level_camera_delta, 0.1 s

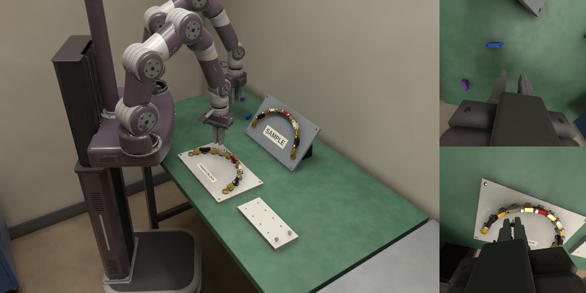R 1 818 1175, 0 100 -2, 88 -1 -47, 10. L 68 798 1459, 0 100 0, -77 0 -64, 26. Base. Camera 1753, 0 59 81, 100 -1 0

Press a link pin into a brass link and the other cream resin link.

R495512513501500500490 L500500500 B500500500
